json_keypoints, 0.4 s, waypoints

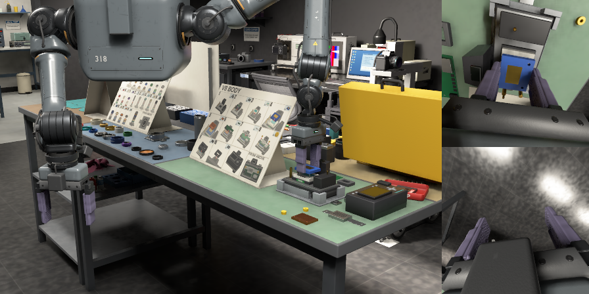R 511 -10 957, 0 0 -100, 0 -100 0, 94. L 88 530 963, 0 0 -100, 72 -69 0, 47. Base. Camera 1501 492 1393, -96 -15 -26, -15 99 -2
{"right": {"points": [510.8, -10.3, 1076.7, 510.8, 46.7, 956.7, 510.8, -67.3, 956.7]}, "left": {"points": [88.0, 530.0, 1083.1, 112.2, 506.9, 963.1, 64.1, 553.2, 963.1]}, "base": [0.0, 0.0, 0.000]}

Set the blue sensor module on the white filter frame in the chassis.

{"right": {"points": [510.9, -10.3, 1076.8, 510.9, 46.7, 956.8, 510.9, -67.3, 956.8]}, "left": {"points": [88.3, 529.8, 1070.1, 108.8, 510.4, 950.1, 67.7, 549.8, 950.2]}, "base": [-0.1, 0.0, 0.000]}
